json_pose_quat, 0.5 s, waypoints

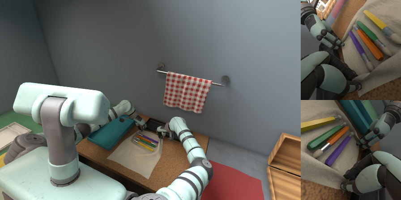R 626 -72 814, 14 0 -99, 14 99 2, 0, tips 13 33 105, 18 45 106, 3 42 106. L 629 72 814, 15 0 -99, -7 100 -2, 0, tips 13 -32 105, 18 -45 106, 4 -42 106. Base. Camera -53 -282 1559, 77 34 -55, 42 -91 4
{"right": {"position": [0.626, -0.072, 0.814], "rotation": [0.070, 0.072, 0.995, 0.004], "gripper": 0.000, "thumb": [0.013, 0.033, 0.105], "index": [0.018, 0.045, 0.106], "middle": [0.003, 0.042, 0.106]}, "left": {"position": [0.629, 0.072, 0.814], "rotation": [0.073, -0.035, 0.997, -0.005], "gripper": 0.000, "thumb": [0.013, -0.032, 0.105], "index": [0.018, -0.045, 0.106], "middle": [0.004, -0.042, 0.106]}, "base": [0.000, 0.000, 0.000]}

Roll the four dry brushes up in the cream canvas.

{"right": {"position": [0.626, -0.073, 0.835], "rotation": [0.070, 0.072, 0.995, 0.001], "thumb": [0.014, 0.046, 0.102], "index": [0.017, 0.034, 0.103], "middle": [0.003, 0.035, 0.104]}, "left": {"position": [0.630, 0.072, 0.835], "rotation": [0.066, -0.030, 0.997, -0.005], "thumb": [0.013, -0.042, 0.103], "index": [0.017, -0.037, 0.104], "middle": [0.003, -0.037, 0.105]}}
